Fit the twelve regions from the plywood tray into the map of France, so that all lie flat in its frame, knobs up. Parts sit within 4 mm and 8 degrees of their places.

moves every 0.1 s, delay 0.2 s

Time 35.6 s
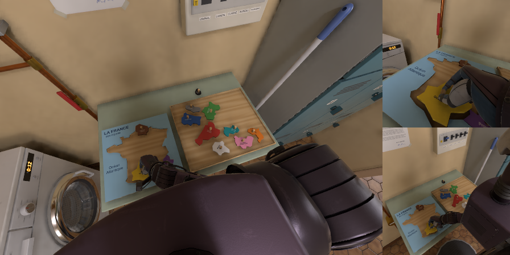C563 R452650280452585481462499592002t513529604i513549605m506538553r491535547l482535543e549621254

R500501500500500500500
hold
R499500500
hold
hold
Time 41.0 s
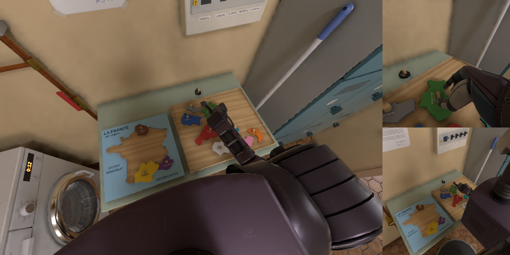C563 R532648353467584544580500560012t513522604i513557605m505536562r492534555l481534549e564617262

hold
hold
R500504504
R500509508
R498513509
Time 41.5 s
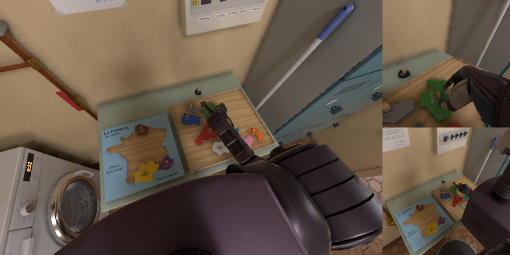C563 R532649353467584544581500559012t513522604i513557605m505536562r492534555l481534549e564617262

R497514507l501499501
R498512504t500504500i500495499r500500499
R498507502t500502501i500498500r500499500
R498503500t500503499i500496499r500500499
Rt500499500i500501500r500500501
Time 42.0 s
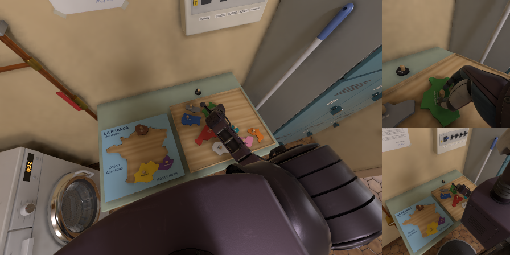C563 R532655357467584544581500559010t513523604i513555605m505536562r492534555l482533550e562617264

Rt499500500
Rt500503501i500498501
hold
Rt500505500i500496500
Rt500506500i500494500
Rt500505500i501494500
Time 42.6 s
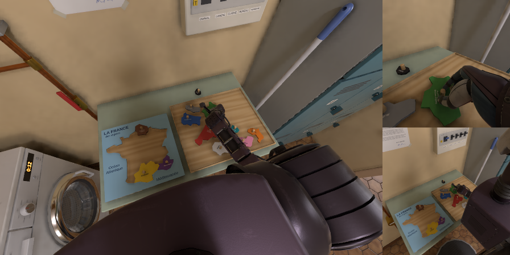C563 R532656357467584544581500559006t513526605i513553606m505536562r492534556l482533550e561617265

Rt500502499i500498499
Rt501506497i501494497m500500499r500500498l500500499
Rt501510496i501491496m500500497l500500498
R499499500t501509497r500500497l501500498
R499494500m500500497l501500498
